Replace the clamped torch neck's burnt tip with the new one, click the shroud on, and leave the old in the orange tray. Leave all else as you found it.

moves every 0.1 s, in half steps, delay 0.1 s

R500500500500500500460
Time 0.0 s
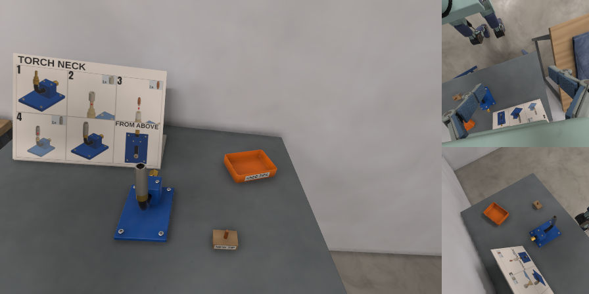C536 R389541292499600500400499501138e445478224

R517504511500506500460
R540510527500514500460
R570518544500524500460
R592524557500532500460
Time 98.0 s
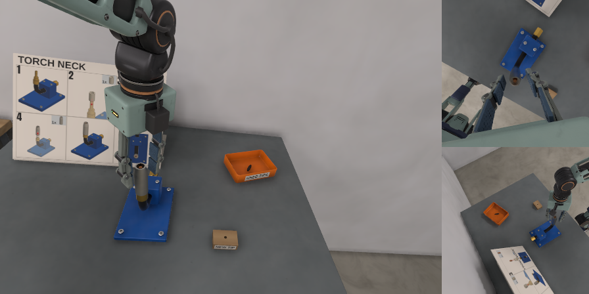C536 R471587344493600506564500577050e452492260

R498432486
R496436473
R492444460
R491456454
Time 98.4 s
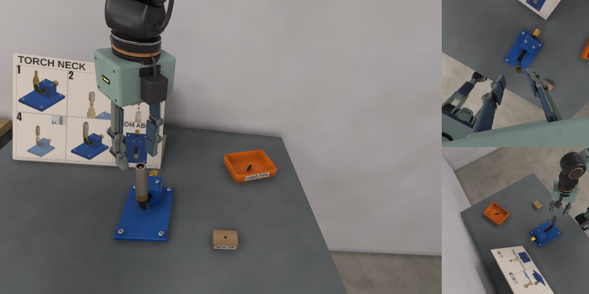C536 R471573340493600506564500577050e452488254

R493468456
R497480469
R498492488
R498500498
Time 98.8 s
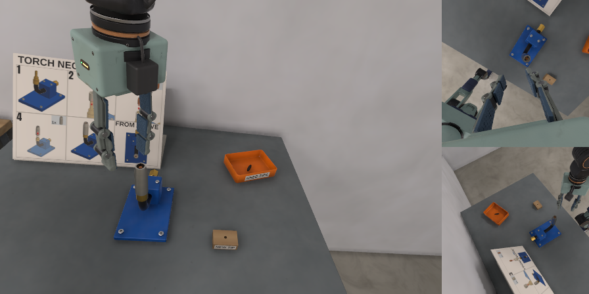C536 R470566332493600506564499577050e451484244

hold
hold
hold
hold
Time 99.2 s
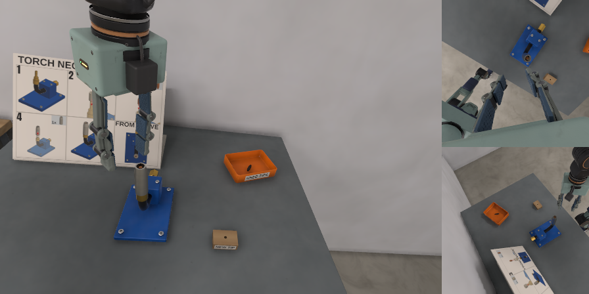C536 R469566332493600506564500577050e451484244

hold
hold
hold
hold
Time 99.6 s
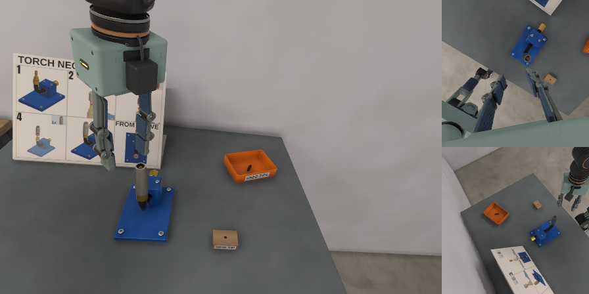C536 R469566332493600506564500577050e451484244

hold
hold
hold
hold
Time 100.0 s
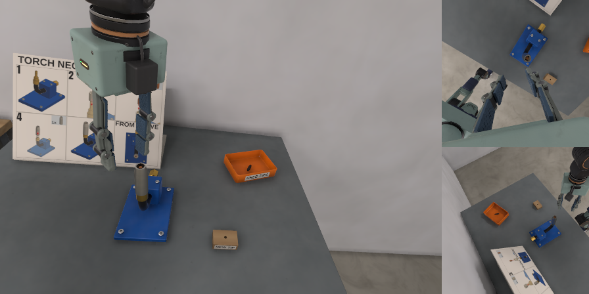C536 R469566332493600506564500577050e451484244

done
